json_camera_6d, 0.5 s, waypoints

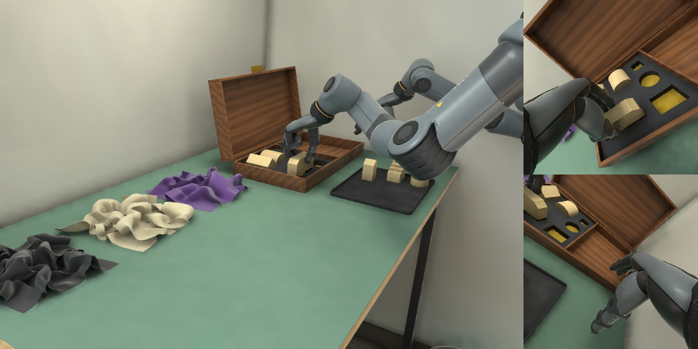R 357 -129 1404, -4 94 34, -84 -21 50, 96, tips 17 -13 122, 29 106 123, 6 107 125, -18 107 121. L 105 -49 1232, -3 93 36, 85 22 -48, 23, tips 17 -25 123, 25 -64 125, 6 -64 125, -13 -42 56. Base. Camera 1224, 4 -94 -34
{"right": {"position": [0.357, -0.129, 1.404], "rotation": [-0.540, 0.270, -0.797, -0.841, -0.215, 0.496], "gripper": 0.096, "thumb": [0.017, -0.013, 0.122], "index": [0.029, 0.106, 0.123], "middle": [0.006, 0.107, 0.125], "ring": [-0.018, 0.107, 0.121]}, "left": {"position": [0.105, -0.049, 1.232], "rotation": [0.529, -0.290, 0.797, 0.848, 0.219, -0.483], "gripper": 0.023, "thumb": [0.017, -0.025, 0.123], "index": [0.025, -0.064, 0.125], "middle": [0.006, -0.064, 0.125], "ring": [-0.013, -0.042, 0.056]}, "base": [0.000, 0.000, 0.000]}

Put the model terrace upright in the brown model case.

{"right": {"position": [0.357, -0.129, 1.404], "rotation": [-0.540, 0.270, -0.797, -0.841, -0.215, 0.497], "gripper": 0.096, "thumb": [0.017, -0.013, 0.122], "index": [0.029, 0.106, 0.124], "middle": [0.006, 0.107, 0.125], "ring": [-0.018, 0.107, 0.121]}, "left": {"position": [0.104, -0.040, 1.235], "rotation": [0.529, -0.289, 0.798, 0.848, 0.219, -0.483], "gripper": 0.008, "thumb": [0.018, -0.041, 0.119], "index": [0.024, -0.055, 0.123], "middle": [0.006, -0.057, 0.122], "ring": [-0.013, -0.042, 0.056]}, "base": [0.000, 0.000, 0.000]}
